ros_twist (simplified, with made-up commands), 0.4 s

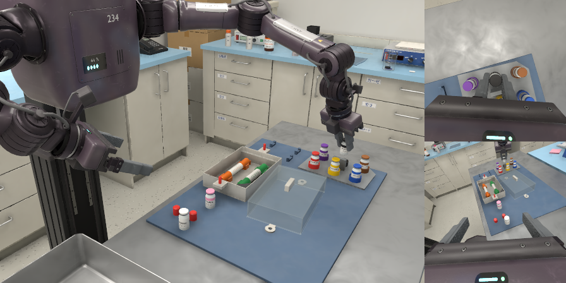R 351 -141 1073, 19 84 -51, 95 -28 -11, 110. L 611 463 931, 15 38 -92, 93 -37 0, 23. Base. Camera 868 -600 1420, -52 74 -43, 82 57 0

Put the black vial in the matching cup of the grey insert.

right_twist: {linear: {x: 0.000, y: -0.001, z: 0.000}, angular: {x: 0.00, y: 0.00, z: 0.00}}
right_gripper: {position: 0.110}
left_twist: {linear: {x: 0.000, y: 0.001, z: -0.008}, angular: {x: -0.01, y: 0.00, z: 0.02}}
left_gripper: {position: 0.019}
cmd_vel: {linear: {x: 0.000, y: 0.000}, angular: {z: 0.000}}
